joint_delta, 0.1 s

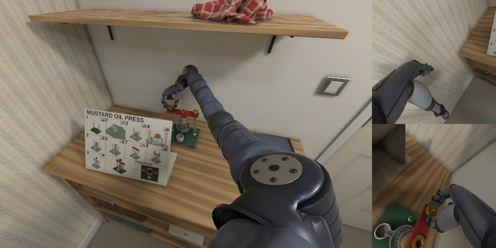R joints 55 40 -3 46 54 -82 -50, 643 -515 189, -1 0 -100, 89 45 -1, 24, tips 14 27 124, 24 66 125, 6 66 125, -10 40 63, -21 39 56. L joints 88 51 -55 105 68 -98 45, 556 253 428, 0 0 -100, -100 0 0, 96, tips 15 12 123, 21 -106 124, 4 -106 125, -13 -107 122, -28 -104 102. Torso joints 800. Base. Head -47 41. Camera 107 -62 669, 51 -55 -66, -73 -68 0

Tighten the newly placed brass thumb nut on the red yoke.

R405491531663372546809485t503522493i498488497m499489496r500500497l500500498 L500500500499500500500500 B500500500 E501500
